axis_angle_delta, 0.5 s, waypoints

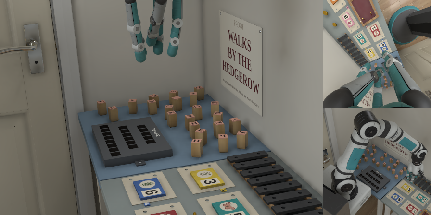R 433 -249 337, 0 0 -100, 0 100 0, 35, tips 0 19 135, 28 -5 156, 16 23 156, -14 25 156, -30 -3 156. Camera 107 -1126 559, 33 88 -34, 93 -37 -6

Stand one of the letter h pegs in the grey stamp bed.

position: 0.0 0.0 0.0; gripper: 1.9; thumb: 0.0 -1.6 1.0; index: -0.5 -0.2 -4.5; middle: -0.2 -0.3 -4.5; ring: -0.1 -0.4 -4.5; little: 0.5 -0.5 -4.4
